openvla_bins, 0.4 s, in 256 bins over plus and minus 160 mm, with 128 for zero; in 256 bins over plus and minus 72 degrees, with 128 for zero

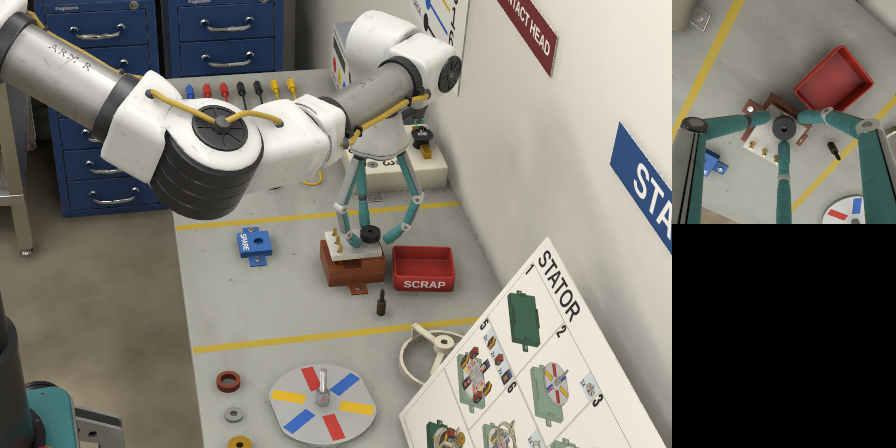R 48 12 1566, -4 80 60, 26 59 -76, 37, tips 0 -25 200, 21 13 199, -22 13 199. Base. Camera 1018, 4 -80 -60

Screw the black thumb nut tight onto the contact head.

127 128 128 131 57 74 55 128 128 128 128 128 128 128 128 128 128 128 128
